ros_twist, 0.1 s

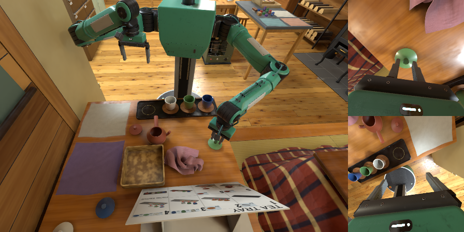R 461 -197 314, 0 0 -100, 0 -100 0, 110. L 676 255 49, -1 0 -100, -50 -87 1, 34. Base. Camera 1134 102 725, -64 -10 -76, -17 98 2

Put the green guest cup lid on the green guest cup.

right_twist: {linear: {x: 0.000, y: 0.000, z: 0.000}, angular: {x: 0.00, y: 0.00, z: 0.00}}
right_gripper: {position: 0.110}
left_twist: {linear: {x: 0.007, y: -0.005, z: -0.024}, angular: {x: 0.00, y: 0.00, z: 0.00}}
left_gripper: {position: 0.034}
cmd_vel: {linear: {x: 0.000, y: 0.000}, angular: {z: 0.00}}
